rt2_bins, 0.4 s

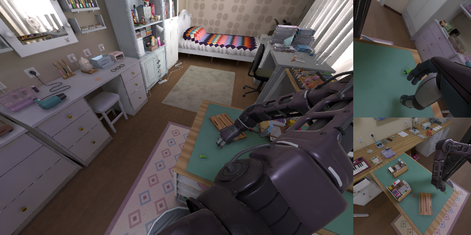R 208 -426 92, 3 -1 -100, 31 95 0, 29, tips 13 18 104, 20 60 105, 5 60 105, -9 34 56, -18 33 50. Base. Head -38 46. Camera 113 -53 603, 55 -43 -72, -62 -79 0

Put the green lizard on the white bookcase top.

0 137 148 124 128 130 186 162 128 128 128 128 128 128 128 128 128 128 128 128 128 128 128 128 128 128 128 128
